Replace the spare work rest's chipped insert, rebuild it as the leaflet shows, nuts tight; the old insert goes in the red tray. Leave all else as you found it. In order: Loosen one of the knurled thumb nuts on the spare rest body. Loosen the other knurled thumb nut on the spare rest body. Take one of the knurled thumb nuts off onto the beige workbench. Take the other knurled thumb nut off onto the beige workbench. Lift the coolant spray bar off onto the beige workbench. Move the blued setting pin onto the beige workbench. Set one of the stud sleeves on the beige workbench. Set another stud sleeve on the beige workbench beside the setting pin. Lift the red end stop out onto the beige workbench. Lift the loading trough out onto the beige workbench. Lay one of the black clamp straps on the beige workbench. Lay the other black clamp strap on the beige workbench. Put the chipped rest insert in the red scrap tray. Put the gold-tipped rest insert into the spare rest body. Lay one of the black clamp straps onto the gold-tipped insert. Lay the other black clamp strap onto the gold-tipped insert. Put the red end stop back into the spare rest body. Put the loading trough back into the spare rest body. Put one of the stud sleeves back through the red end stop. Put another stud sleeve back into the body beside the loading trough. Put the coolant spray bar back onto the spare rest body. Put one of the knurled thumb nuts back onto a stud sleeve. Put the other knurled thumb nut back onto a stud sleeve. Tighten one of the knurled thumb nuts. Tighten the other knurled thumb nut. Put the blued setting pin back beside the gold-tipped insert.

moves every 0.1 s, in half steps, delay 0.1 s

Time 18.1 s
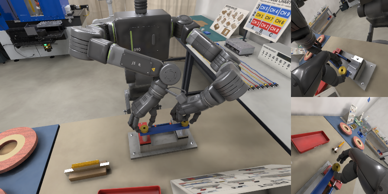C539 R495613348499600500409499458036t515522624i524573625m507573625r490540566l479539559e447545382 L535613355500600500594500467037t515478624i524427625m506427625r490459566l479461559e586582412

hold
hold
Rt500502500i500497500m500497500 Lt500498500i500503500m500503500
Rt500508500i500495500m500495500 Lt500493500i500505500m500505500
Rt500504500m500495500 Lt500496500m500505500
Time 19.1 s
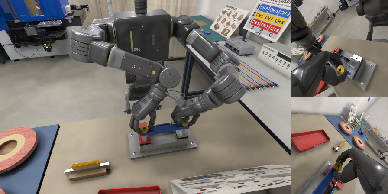C539 R495616348499600500409499458029t515523624i524567625m506567625r490540566l479539560e447546382 L535615355500600499594500467029t515477624i524433625m507433626r490460566l479461560e586583412

Rt502521494i499491498m500491496 Lt501480494i499509497m499509496r500500497
Ri499491498r500500497l501501497 Lt502480494i499510497m500511496r500500497l501499497
Rt502519495i499489498m499490497r500500497l501500498 Lt502481495r500500497
Rl500500498 Lr500500497l500500498
Rr500500497l500500498 Lr500500497l500500498
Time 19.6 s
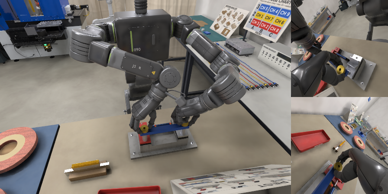C539 R495616348499600500409499458024t515527624i524567625m506566625r490540562l479540556e447546382 L535616355500600499594500467025t515473624i524434625m506434625r490460562l479460556e586583412

Rt502520494l500500498
R498498502500498500500r500501497l500501498 L498496502500498500500t502480494m499510497r500499497l500499498
R498496502500494500500 L498496502500494500500
R498496502500484498500 L498496502500482500500
R498496502500468498500i498490497m500492497r500501498l500501498 L498496502500466500500r500499498l500499498
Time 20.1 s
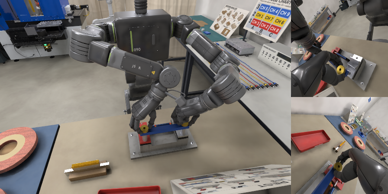C539 R495616348499600500410499456024t515527624i524566625m506565625r490541558l479540553e446546382 L535616355500600500595500468025t515474624i524434625m506434625r490459558l479459553e586584412

R498496502500440498500e463478502 L498496502500440500500
R500498502500410500500 L500498502500412500500
R500496502500392500500t501520494r499502499 L499498504500392500500m500509496r499498499
R498496502502388500500e407484510 L497498504500386500500
R498498502502388498500 L498498502500386500500e535516541
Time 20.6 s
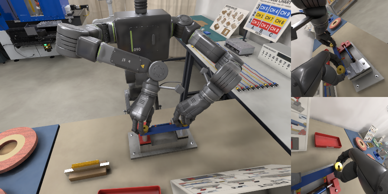C539 R495616348499600500449500414024t516527624i523566625m506565625r490542556l478541551e434542383 L535615355501600500597499526024t515474624i524434625m506434625r490458556l478458551e597588421

R498498502500390498500 L498498502500390500500
R498498502500394498500e411504521 L498498502500394500500
R499498504500400498500 L498498502500400500500
R499498504500406500500e450494520 L500498502498406500500
R499498504502414500500 L500498502500414500500
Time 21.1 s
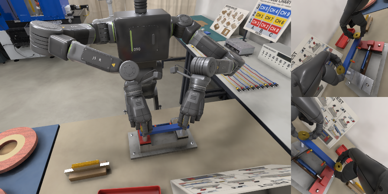C539 R495616348499600500540501409024t515527624i523566625m506566625r490543556l478541551e412541387 L535615355500600500536500593024t514473624i524434625m506434625r490457556l478458551e601591426

R499498504502426498500 L500498502500424498500
R500498502502432498500 L500498502500430498500
R500498502500434498500 L500498502500432498500
R500498502500430500500e483576493 L500498502502428498500
R500498502500426500500e494600489 L500498502502426498500e438498461
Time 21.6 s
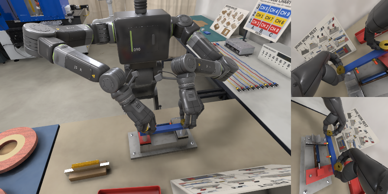C539 R495616348499600500588501453024t515527624i523566625m506566625r490543556l478541551e405544389 L535615355499600499470501595024t514474624i524435625m506434625r490457556l478458551e591594420

R500498502500422500500e513604486 L495498503502424498500e460444452
R500498502500418500500e535590484 L495498503502418498500e480378444
R500498502500412500500 L499498504502412498500e472344442
R499498504500412500500 L501498504502412498500e455364453
R499498504500420500500 L501498504502420498500e445402466
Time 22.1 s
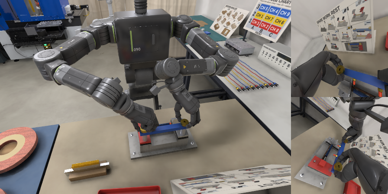C539 R495616348499600500598500519024t515527624i523566625m506566625r490543556l478541551e410566386 L535615355499600499417500555024t513473624i524434625m506433625r490457556l478458551e582576408

R499498504500438500500t500512497i500493498m500495498 L501496504502436498500t502489497i499506499m500507498e455436480
R499498504500460500500t500502500i500499500m500499500 L501496504502458498500t500498500i500501500m500501500e468460488
R499498504500480502500t500499500i500501500m500501500 L499498504500480500500t499501500i500499500m500499500
R499498504500496502500t501499500i499502500m500501500 L499498504500496500500t500501500i500499500m500498500e491486496
R500498502500512502500t501498500i500502500m500502500 L499498504502512500500t500501500i500498500m500498500e502478500
